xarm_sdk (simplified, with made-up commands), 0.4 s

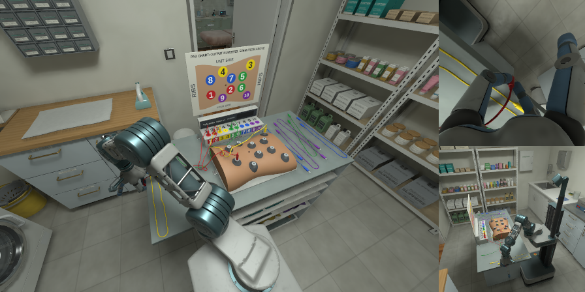R 534 318 882, 0 -10 -100, 100 0 0, 7, tips 0 -12 157, 112 0 148, 0 14 157, -112 0 148. Base. Camera 15 134 1570, 65 -27 -71, -38 -93 0
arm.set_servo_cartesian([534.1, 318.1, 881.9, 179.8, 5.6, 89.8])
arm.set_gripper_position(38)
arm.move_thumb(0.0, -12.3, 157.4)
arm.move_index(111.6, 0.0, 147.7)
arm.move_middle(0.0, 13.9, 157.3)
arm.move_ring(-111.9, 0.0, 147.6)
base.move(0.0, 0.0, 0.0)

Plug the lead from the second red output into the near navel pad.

arm.set_servo_cartesian([534.9, 326.4, 905.5, 180.2, 3.8, 89.1])
arm.set_gripper_position(0)
arm.move_thumb(0.0, 6.3, 145.9)
arm.move_index(102.3, 0.0, 153.5)
arm.move_middle(0.0, -14.6, 138.8)
arm.move_ring(-102.9, 0.0, 152.9)
base.move(0.0, 0.0, -0.2)
